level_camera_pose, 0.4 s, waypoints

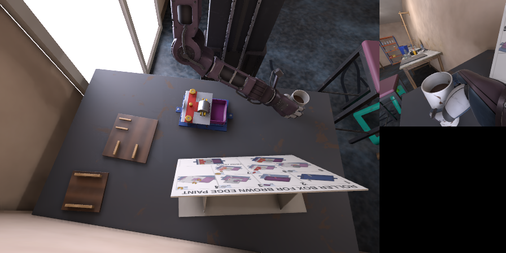R 392 624 383, 69 57 44, 54 0 -84, 46, tips 13 11 105, 18 69 106, 3 70 106, -11 69 102, -23 68 92. Base. Camera 694, -1 91 42, 100 1 0
R598656346569557544554500416046t500500500i500500500m500500500r500500500l500500500 B500500500

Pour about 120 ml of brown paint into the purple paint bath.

R598651346569557544554500416030t500525494i500487498m500490498r501496500l500497500
